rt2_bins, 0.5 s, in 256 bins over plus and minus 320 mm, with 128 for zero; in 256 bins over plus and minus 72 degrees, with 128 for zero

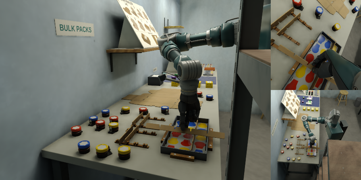R 332 12 43, 14 48 -86, -25 -83 -50, 0, tips 15 40 124, 24 53 125, 6 54 125, -10 40 58, -21 40 53. Base. Camera 427 739 367, 11 -97 -23, -99 -11 -3

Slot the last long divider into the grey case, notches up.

0 128 128 134 119 130 128 255 128 128 128 128 128 128 128 128 128 128 128 127 128 128 128 128 128 128
